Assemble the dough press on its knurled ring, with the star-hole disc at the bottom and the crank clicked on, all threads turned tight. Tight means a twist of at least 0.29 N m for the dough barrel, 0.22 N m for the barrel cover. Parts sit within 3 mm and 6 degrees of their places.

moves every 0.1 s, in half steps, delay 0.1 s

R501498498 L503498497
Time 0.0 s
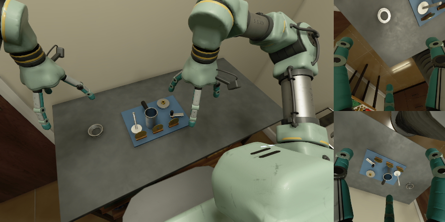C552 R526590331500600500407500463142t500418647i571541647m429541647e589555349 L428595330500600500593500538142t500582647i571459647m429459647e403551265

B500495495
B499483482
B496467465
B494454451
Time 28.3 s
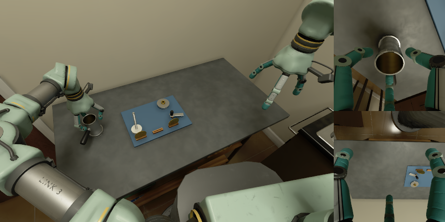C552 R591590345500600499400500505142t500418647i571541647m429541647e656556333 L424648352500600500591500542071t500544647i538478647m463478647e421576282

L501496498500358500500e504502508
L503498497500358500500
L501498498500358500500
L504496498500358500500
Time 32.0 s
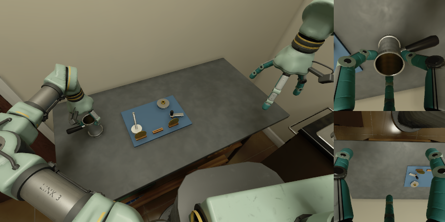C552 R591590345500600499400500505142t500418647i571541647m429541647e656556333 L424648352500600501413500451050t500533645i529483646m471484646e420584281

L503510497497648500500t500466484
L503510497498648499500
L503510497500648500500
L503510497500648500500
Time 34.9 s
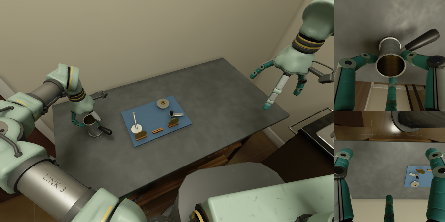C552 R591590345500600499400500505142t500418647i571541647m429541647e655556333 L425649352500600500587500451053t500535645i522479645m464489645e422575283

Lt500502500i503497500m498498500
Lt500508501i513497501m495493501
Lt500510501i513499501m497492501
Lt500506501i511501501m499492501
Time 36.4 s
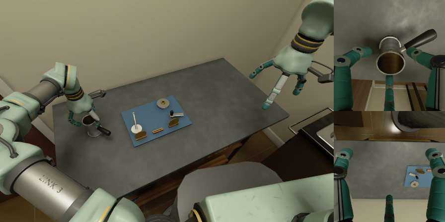C552 R591590345500600499400500505142t500418647i571541647m429541647e656556333 L424647352500600500587500451073t500545647i539477647m461478647e422574282

L595428500500444500500t500488500i490506500m507504500
L624428503500428500500t500498499i497502499m503502499
L642434503500418500500t500491497i489507496m512507496
L651440502500414500500t500497500i497502500m503502500
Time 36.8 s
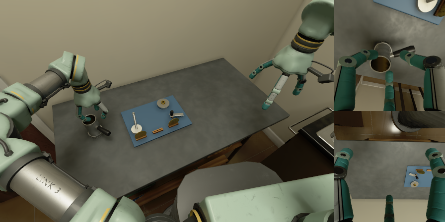C552 R591590345500600499400500505142t500418647i571541647m429541647e656556333 L437636352500600500597500475049t500531646i528483647m470483647e424568283

L651458502500412500500i498502501m503501501
L644474501498414499500i500500501m500500501
L618490501498428499500t500491497i488507495m513507495
L587498498498448499500t500499500i499500500m501501500
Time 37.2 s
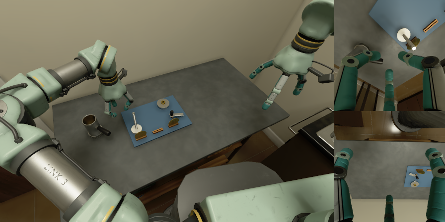C552 R591590345500600499400500505142t500418647i571541647m429541647e656556333 L461629353499600500597500523040t500528646i524486646m475486646e429564290

L548502498500470500500t500494498i492504498m507504498
L523500498t500504502i505497503m495497503
hold
hold
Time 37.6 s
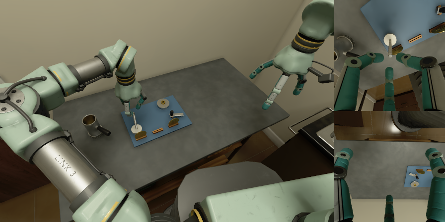C552 R591590345500600499400500505142t500418647i571541647m429541647e656556333 L472629353499600500589501545028t500523645i518489645m481489645e433564295

hold
hold
L500506497
L500514497t500496500i496502500m504502500
L501526496t500495500m504503500
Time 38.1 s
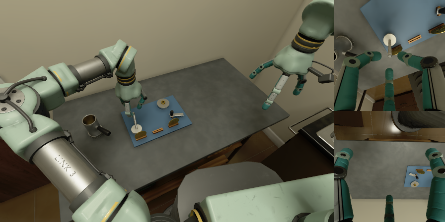C552 R591590345500600499400500505142t500418647i571541647m429541647e656556333 L472629354500600500589500546037t500527647i523487647m477487647e433564295

L501536496t500495500i496503500m504503500
L500538497t500495498i493504497m507504497
L500534497t500497500i497502500m503501500
L500524497t500496500i496502500m504502500
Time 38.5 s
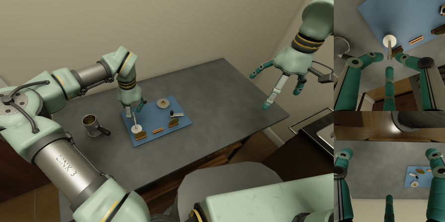C552 R591590345500600499400500505142t500418647i571541647m429541647e656556333 L472635353500600500589500546026t500521646i518490646m482490646e432567296

hold
Lt500496500i497502500m503502500
L501500498t500496500i496502500m504502500
L501498498t500496500m504502500
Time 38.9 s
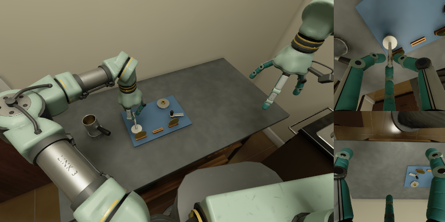C552 R591590345500600499400500505142t500418647i571541647m429541647e656556333 L472638353500600500589500546017t500517646i514492646m486492646e432569296

Lt500496500i496502500m504502500
Lt500496500i496502500m504502500
Lt500496500i496502500m504502500
Lt500501500i496502500m502501500
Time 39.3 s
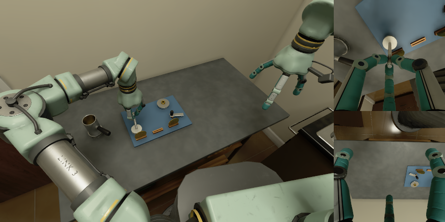C552 R591590345500600499400500505142t500418647i571541647m429541647e656556333 L472638353500600500589500545008t500512646i510494646m490494647e432569296

Lt500496498i494504497m506504497
L500494497t500487493i485509489m515509489
L500490497500498500500t500481489i479512483m522513483
L493474496500490500500t500485492i483509488m518510488
L480452496501478498500i484509489
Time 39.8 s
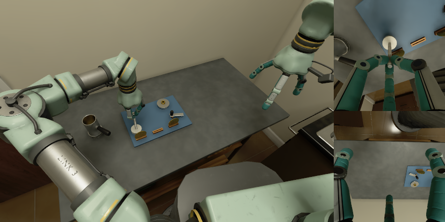C552 R591590345500600499400500505142t500418647i571541647m429541647e656556333 L472638353500600500589501546003t500511646i508496646m492495646e432569296

L461426497501460498500
L443404497500440500500t500485492i483510488m518511487
L426396496500422500500t500483490i480512486m520512485
L413402496500410500500t500481489i478513484m523514483
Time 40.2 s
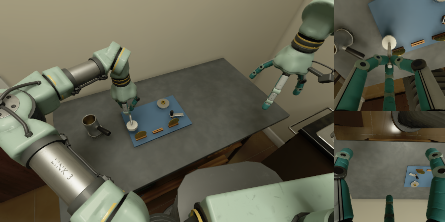C552 R591590345500600499400500505142t500418647i571541647m429541647e656556333 L467628353500600500579500562003t500511646i508495646m492495646e430565292

L406418495500402500500t500481488i477513482m524514481
L400436496499396502500
L396452495499392502500
L394466497499390502500
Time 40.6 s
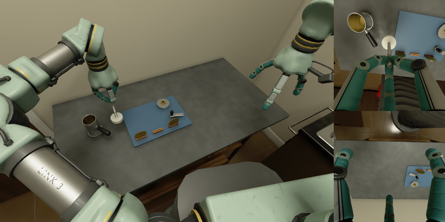C552 R591590345500600499400500505142t500418647i571541647m429541647e656556333 L452614353500600500536500593003t500510646i508495645m492495646e428560286

L396480495500392500500
L400492496500396500500
L416500496500410503500
L436504497500432503500
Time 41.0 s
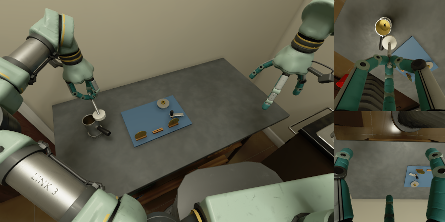C552 R591590345500600499400500505142t500418647i571541647m429541647e656556333 L434610353501600500475500597003t500510645i508495645m492495646e426560283

L461504497500456503500
hold
hold
hold
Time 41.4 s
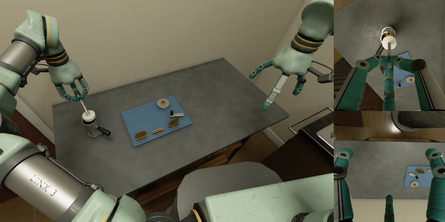C552 R591590345500600499400500505142t500418647i571541647m429541647e656556333 L425611353500600500445500584003t500510645i508495645m492495646e425562282

L503496497
hold
hold
hold
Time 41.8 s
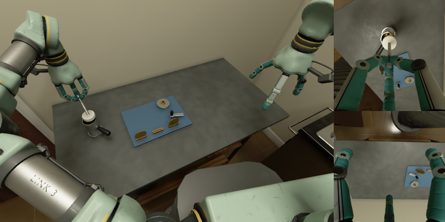C552 R591590345500600499400500505142t500418647i571541647m429541647e656556333 L425611353500600500445500583003t500510645i508495645m492495646e425562282

L501498496
L499502494
L496508492
L495516491
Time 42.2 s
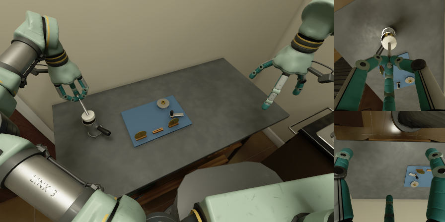C552 R591590345500600499400500505142t500418647i571541647m429541647e656556333 L425612352500600500445500583003t500510645i508495645m492495646e425562282

L496530492
L499544494
L501562496
L501578496
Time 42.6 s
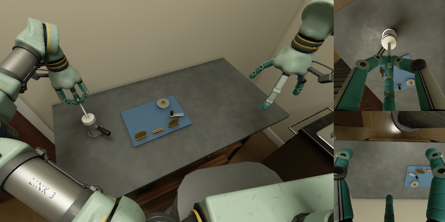C552 R591590345500600499400500505142t500418647i571541647m429541647e656556333 L424616351500600500445500583003t500510645i508495645m492495646e424565281

L501588496
L501588496e492542506
L503578497e495536506
L503560497e498528509
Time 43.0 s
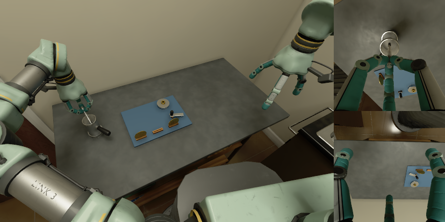C552 R591590345500600499400500505142t500418647i571541647m429541647e656556333 L424630351500600500445500584003t500510645i508495645m492495646e422572280

L503540497e499520507
L503522497t500486492i482511487m518512487
Lt500495497i494504496m507504496
Lt500501500i501500500m499500500
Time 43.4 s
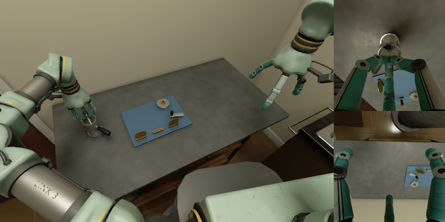C552 R591590345500600499400500505142t500418647i571541647m429541647e656556333 L424639351500600500445500583003t500510645i508495646m492495646e421575280

Lt500502500i502499500m498499500
Lt500503500i502498500m497498500
Lt500504500i503498500m497498500
Lt500510500i509494500m491495500
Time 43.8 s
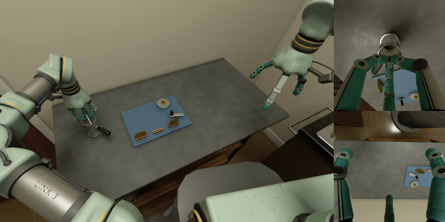C552 R591590345500600499400500505142t500418647i571541647m429541647e656556333 L424640351500600500445500583008t500513646i510494646m490494646e421576280

hold
Lt500506501i507496501
Lm496498501
hold
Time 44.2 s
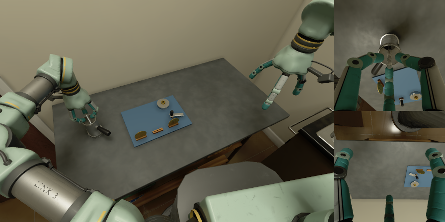C552 R591590345500600499400500505142t500418647i571541647m429541647e656556333 L424640351500600500445500583027t500522646i518489646m482489646e421576280

hold
L503486500
L507476501
L522460508500496500500
L542452518500488500500t500504500i504498500m497498500
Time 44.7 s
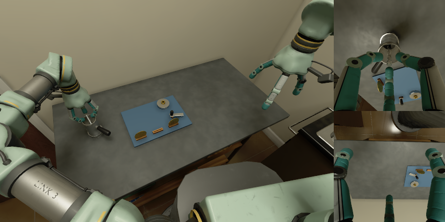C552 R591590345500600499400500505142t500418647i571541647m429541647e656556333 L424638351500600500445500583029t500523647i519488647m480488647e421575280

L572462535500474500500t500512500i511494500m490494500
L598480551500460500500t500520500i518490500m483490500
L617506562500444500500t500525500i522488500m478487500
L626524567500434500500t500520500i519490500m481489500
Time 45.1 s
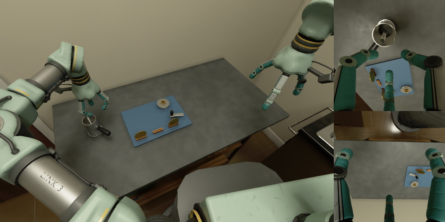C552 R591590345500600499400500505142t500418647i571541647m429541647e656556333 L435633358500600500433500574058t500538647i532482647m469482647e424572286

L628536568500428500500
L629540566501426498500
L629540566501424498500
L629540566501424498500
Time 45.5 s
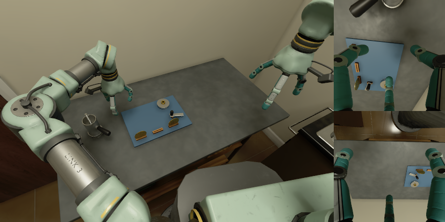C552 R591590345500600499400500505142t500418647i571541647m429541647e656556333 L456639369500600500409500542091t500554647i547474647m454473647e433575300

L629540566500424500500i500499500
L629540566500426500500
L629540566500426500500
L626540567503430500500
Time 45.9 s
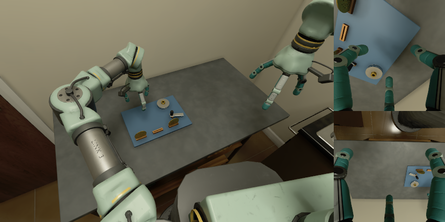C552 R591590345500600499400500505142t500418647i571541647m429541647e656556333 L477646381500600499400500500091t500554647i547473647m453473647e447581315

L622540563503440500500
L613536558503454500500
L590528545500472500500
L564518532500484500500
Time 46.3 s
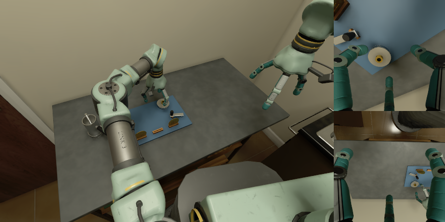C552 R591590345500600499400500505142t500418647i571541647m429541647e656556333 L497653392500600500405500467091t500554647i546473647m453473647e466587326

L536508516
hold
hold
hold
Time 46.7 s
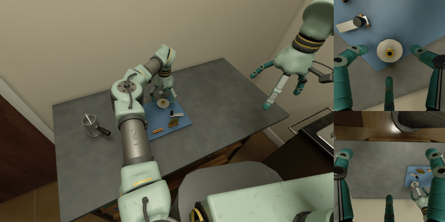C552 R592590345500600499400500505142t500418647i571541647m429541647e656556333 L504655395500600499407500463091t500554647i546473647m453473647e476589330

hold
hold
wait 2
L497498495
hold
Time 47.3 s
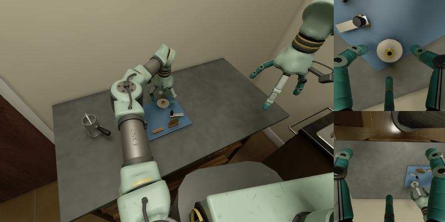C552 R591590345500600499400500505142t500418647i571541647m429541647e656556333 L504655395500600499407500463091t500554647i546473647m453473647e476590330

hold
hold
L498496496
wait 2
L498506496
L499516494t500497500i497502500m503502500
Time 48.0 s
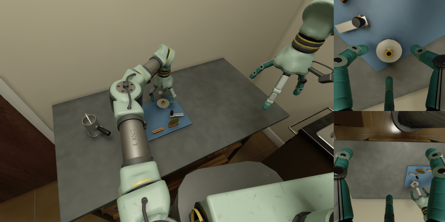C552 R591590345500600499400500505142t500418647i571541647m429541647e656556333 L503655395500600499407500463091t500554647i546473647m453473647e476589330

L499536494t500496500i496502500m504502500
L501548493i496503500m504502500
L499554494t500496499i495503499m505503499
L499550494t500485498i482511497m518511497
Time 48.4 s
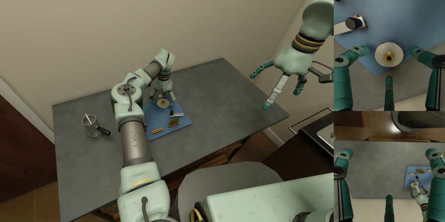C552 R591590345500600499400500505142t500418647i571541647m429541647e656556333 L503661395500600499407500463084t500550647i543475647m457475647e476593330

L500534497t500494500i495503500m505503500
L501520496t500490500i496502500m504503500
Lt500496501i502499501m498499501
Lt500499500
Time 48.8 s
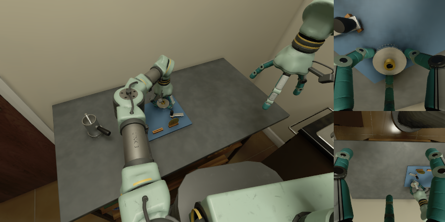C552 R591590345500600499400500505142t500418647i571541647m429541647e656556333 L504667395500600499407500463065t500540647i535480646m464479646e477597330

Lt500485496i479512494m522512494
Lt500470488i461522480m540523480
Lt500461481i453527469m548528468
Lt500464483i457524473m545526472
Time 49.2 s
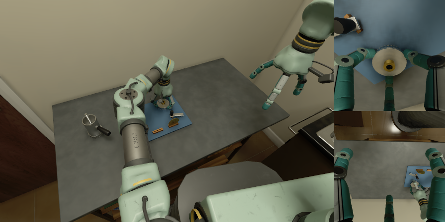C552 R591590345500600499400500505142t500418647i571541647m429541647e656556333 L504667395500600499407500463060t500538646i533482646m466480646e477597330

Lt500468486i460521477m541524477
Lt500471489i462520480m538523480
L497494495t500473490i464519482m536522482
L495488496t500474491i465518483m536521483
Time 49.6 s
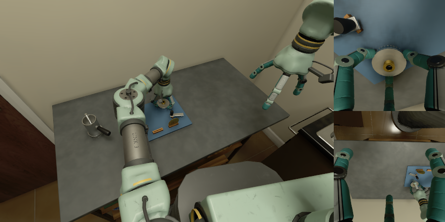C552 R591590345500600499400500505142t500418647i571541647m429541647e656556333 L504667395500600500407500463060t500537646i533482646m466480646e477597330

L483478489500498500500m535521483
L466462478500492500500t500475491i466518484m535520483
L438450462500482500500i466517484
L412438449500466500500m534520484
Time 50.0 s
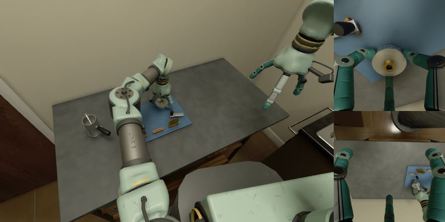C552 R592590345500600499400500505142t500418647i571541647m429541647e656556333 L501664393500600499408500461060t500537646i533481646m465480646e474596329

L391434437500452500500
L381432431500440500500
L375436429500434500500
L375436429500432500500
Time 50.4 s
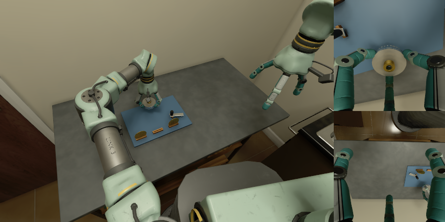C552 R591590345500600499400500505142t500418647i571541647m429541647e656556333 L483653384500600500422500438060t500537646i532481646m465480646e456589321

L375436429500432500500
L376436430500432500500
L378436429500432500500
L378436429500430500500
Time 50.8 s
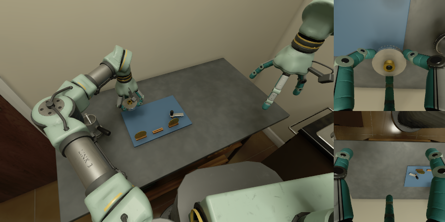C552 R591590345500600499400500505142t500418647i571541647m429541647e656556333 L462643372500600500452500412060t500537646i532481646m465480646e439585308

L378436429500432500500
L376438430498432499500
L378448431498440499500
L382464432500450500500
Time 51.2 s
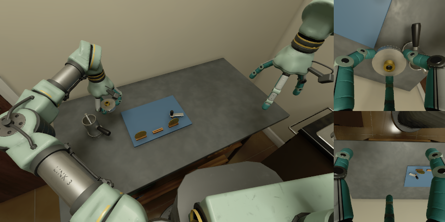C552 R591590345500600499400500505142t500418647i571541647m429541647e656556333 L442633361500600500489500401060t500537646i532481646m465480646e427580293

L399480441499464502500i467516485m535519484
L423494452
L450500470499490502500
hold
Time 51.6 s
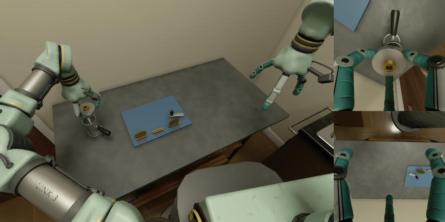C552 R591590345500600499400500505142t500418647i571541647m429541647e656556333 L425631352500600500509500400060t500537646i533481646m465480646e421579282

hold
L503498497
hold
hold
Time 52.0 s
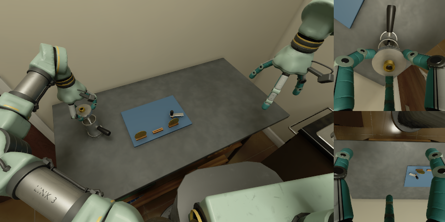C552 R591590345500600499400500505142t500418647i571541647m429541647e656556333 L423631351500600500510500400060t500537646i533481646m465480646e420579280

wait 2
L504496498
L506494499
hold
Lt500476492i466515485
L504496498
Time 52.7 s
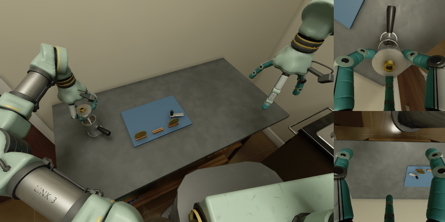C552 R591590345500600499400500505142t500418647i571541647m429541647e656556333 L423631351500600500510500400060t500537646i533481646m465480646e420579280

hold
hold
L504500498
L504506498
L506518499
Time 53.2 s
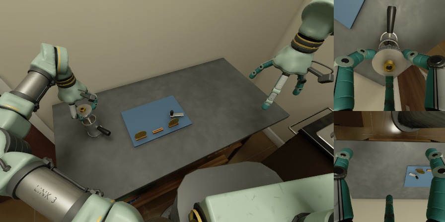C552 R591590345500600499400500505142t500418647i571541647m429541647e656556333 L424631351500600500510500400060t500537646i532480646m465480646e420579281

L504528498
L504538498i467515485m535518484
L503544497
L503546497
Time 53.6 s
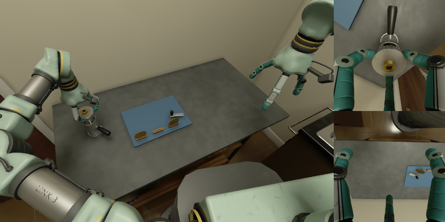C552 R591590345500600499400500505142t500418647i571541647m429541647e656556333 L424636351500600500510500400060t500537646i532480646m465480646e420582281

L503544497
L501538498500504500500
L503532497500512500500
L503524497500534500500
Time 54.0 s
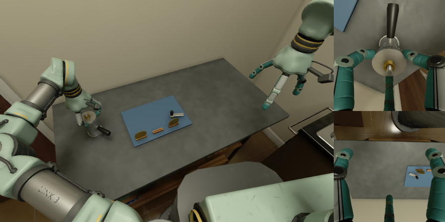C552 R591590345500600499400500505142t500418647i571541647m429541647e656556333 L424643351500600500509500400060t500537646i532480646m465480646e420586280

L501516498502560501500
L501514498500594500500
L501512498500620500500i468516485m536517483e504490508
L501512498498636499500e504488508
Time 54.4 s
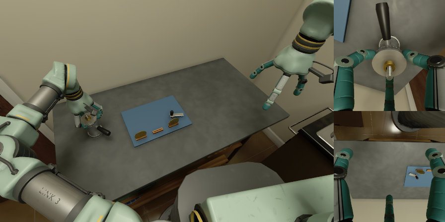C552 R591590344500600499400500505142t500418647i571541647m429541647e656556333 L424646351500600501482501402060t500537646i531480646m464480646e420586280

L501512498498642499500t499475491i468517485m538517482e505484509
L503512500500644500500i467517485m540518481e504490508
L503512500500646500500t499473491i466517484m541519480
L504512498499646502500t500471489i465521482m538521482
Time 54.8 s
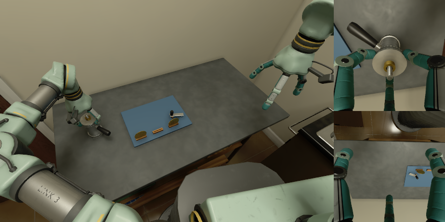C552 R591590345500600499400500505142t500418647i571541647m429541647e655557333 L424646351500600500418500442060t500538646i532481645m465481646e420583280

L504512498499646502500
L506512499499646502500
L506512499498646499500
L504512498498646499500t500470488i463519481m537521481
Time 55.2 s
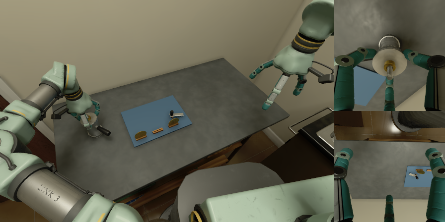C552 R591590345500600499400500505142t500418647i571541647m429541647e655556333 L424646351499600501402499520060t500538646i533483645m466481646e420582281

L504512498498646499500t500469488i462519481m538521481
L505512497498646499500
L507512498499646502500i462519480m538522480
L507512498499646502500
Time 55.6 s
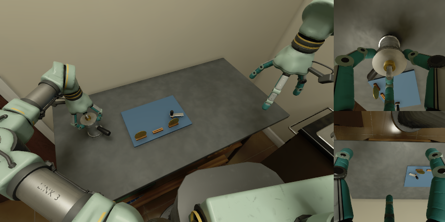C552 R591590345500600499400500505142t500418647i571541647m429541647e656556333 L423646351500600501448499585060t500538646i533483645m466481646e420580281

L508512496499646502500
L507512495498646499500
L507510495497646500500
L504512495497646500500
